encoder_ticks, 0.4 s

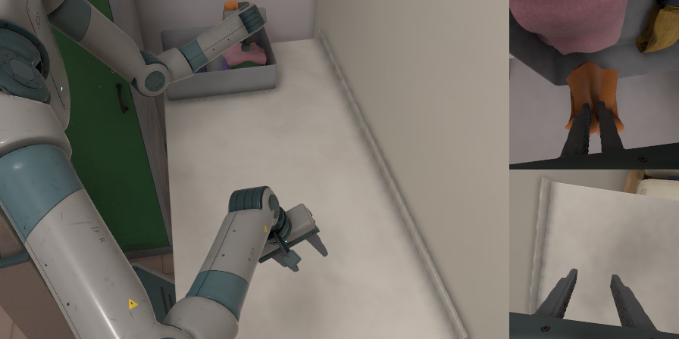R joints 38 68 -68 126 35 -62 -24, 520 -350 157, 46 6 -88, -89 3 -46, 58. L joints 28 3 17 76 -62 -74 -114, 652 598 178, 13 89 -44, -99 14 -1, 14. Torso joints 936. Base. Camera 258 -855 1029, 20 65 -73, 95 -30 -1
2481,2821,1270,3477,2450,1344,1776,58,2363,2083,2240,2916,1338,1206,756,14,936,0,0,2048

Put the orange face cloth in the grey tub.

2481,2821,1270,3477,2450,1344,1776,58,2346,2106,2208,2829,1270,1253,873,13,936,0,0,2048
